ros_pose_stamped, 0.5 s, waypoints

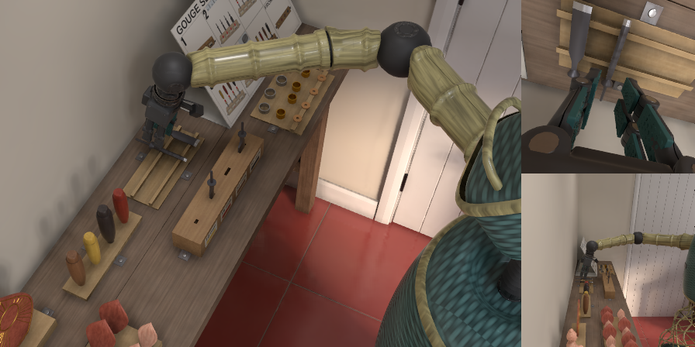R 896 12 86, 21 9 -97, -37 93 1, 30. Base. Camera -61 630 1497, 41 -41 -81, -68 -74 3
pose: {position: {x: 0.8957, y: 0.0123, z: 0.0860}, orientation: {x: -0.188, y: 0.975, z: 0.025, w: 0.115}}
gripper: {position: 0.0300}
base: {forward: 0.0000, left: 0.0000, turn_left: 0.000}

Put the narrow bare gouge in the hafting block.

pose: {position: {x: 0.9386, y: 0.0287, z: 0.0546}, orientation: {x: -0.189, y: 0.976, z: 0.020, w: 0.104}}
